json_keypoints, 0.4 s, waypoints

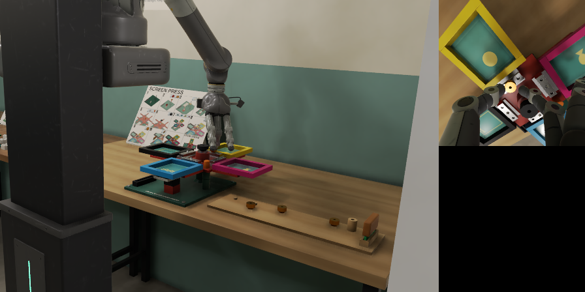R 597 110 937, 0 0 -100, -65 -76 0, 26, tips 0 -26 176, 30 123 159, 0 24 178, -30 125 157. Base. Camera -595 -775 1267, 79 57 -22, 59 -80 5
{"arm": {"points": [597.2, 110.4, 1057.5, 611.8, 128.0, 937.4, 581.9, 92.8, 937.5], "thumb": [0.0, -25.7, 176.3], "index": [30.3, 122.7, 158.8], "middle": [0.0, 23.8, 178.3], "ring": [-30.3, 124.8, 156.7]}, "base": [0.0, 0.0, 0.000]}

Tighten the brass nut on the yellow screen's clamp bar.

{"arm": {"points": [600.6, 110.2, 1058.4, 594.7, 132.8, 938.5, 605.0, 88.8, 938.2], "thumb": [0.0, -25.5, 176.1], "index": [30.3, 125.2, 156.4], "middle": [0.0, 22.9, 178.1], "ring": [-30.3, 125.1, 157.2]}, "base": [-0.2, 0.0, 0.001]}
